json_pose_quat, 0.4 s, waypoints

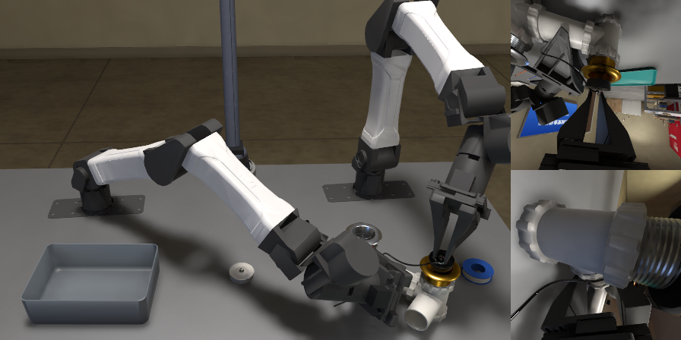R 373 255 35, -18 91 -37, -32 30 90, 39. L 428 297 131, 53 -47 -70, 65 76 -1, 14. Camera 1026 -55 677, -84 9 -53, 10 99 0
{"right": {"position": [0.373, 0.255, 0.035], "rotation": [0.017, -0.188, 0.806, 0.561], "gripper": 0.039}, "left": {"position": [0.428, 0.297, 0.131], "rotation": [0.360, 0.319, 0.866, -0.138], "gripper": 0.014}}

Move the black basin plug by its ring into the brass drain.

{"right": {"position": [0.373, 0.255, 0.036], "rotation": [0.016, -0.187, 0.807, 0.561], "gripper": 0.029}, "left": {"position": [0.427, 0.297, 0.123], "gripper": 0.004}}
